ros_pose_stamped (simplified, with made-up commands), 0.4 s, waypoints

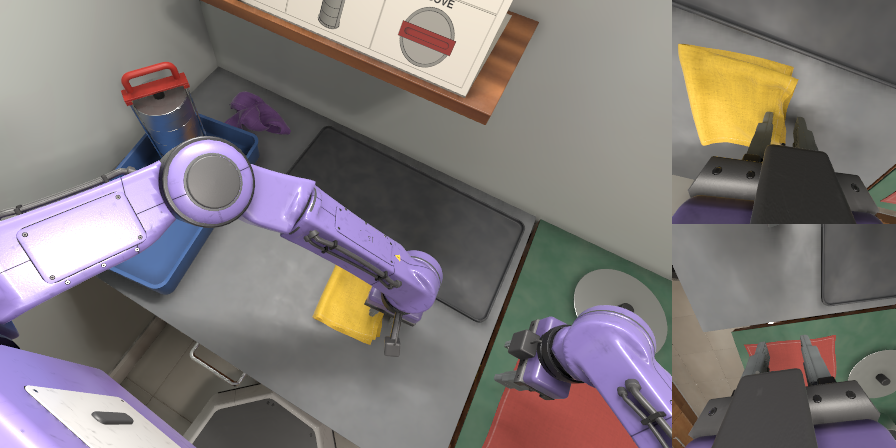R 455 -288 152, -1 8 -100, 100 9 0, 46. L 452 -79 23, -2 6 -100, 16 -98 -6, 31. Base. Camera 219 -79 798, 40 22 -89, 55 -84 4
right_pose: {position: {x: 0.4548, y: -0.2882, z: 0.1518}, orientation: {x: -0.673, y: -0.738, z: -0.029, w: 0.031}}
right_gripper: {position: 0.0459}
left_pose: {position: {x: 0.4517, y: -0.0792, z: 0.0231}, orientation: {x: -0.996, y: -0.082, z: 0.006, w: 0.031}}
left_gripper: {position: 0.0314}
base: {forward: 0.0000, left: 0.0000, turn_left: 0.000}

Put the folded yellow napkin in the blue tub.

right_pose: {position: {x: 0.4548, y: -0.2883, z: 0.1518}, orientation: {x: -0.673, y: -0.738, z: -0.029, w: 0.031}}
left_pose: {position: {x: 0.4567, y: -0.0926, z: 0.0450}, orientation: {x: -0.999, y: -0.048, z: 0.002, w: 0.020}}
left_gripper: {position: 0.0403}
